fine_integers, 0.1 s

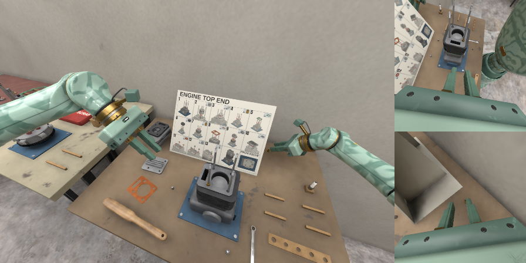R 646 -362 61, 51 45 -73, 67 -74 0, 28. L 443 119 264, -22 -63 -74, -94 33 0, 19. Base. Head 0 41. Camera 181 0 568, 75 0 -66, 0 -100 0
64571,-36175,6146,-25245,-9721,-9959,2789,44303,11898,26350,14348,-20318,5527,1879,0,0,0,12,7219

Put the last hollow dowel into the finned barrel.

65918,-36152,4875,-25508,-9476,-10001,2789,46174,17396,28192,14349,-20312,5520,1879,-6,17,3,9,7219
